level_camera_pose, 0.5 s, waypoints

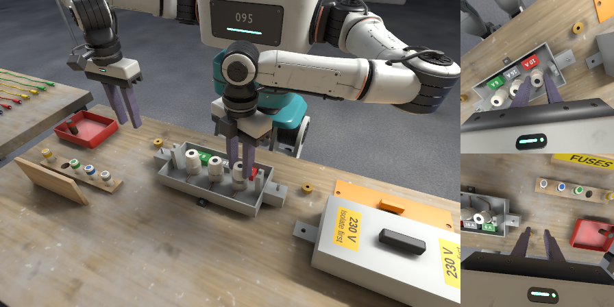R -276 394 556, 0 100 0, -91 0 41, 36. L 14 445 425, 0 100 0, 70 0 -72, 34. Base. Camera 521, -1 68 73, 100 2 0
R431598389500600500409500541036 L504611356500600500570500428034 B500500500

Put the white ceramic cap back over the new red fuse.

L504611356500600500472500404024
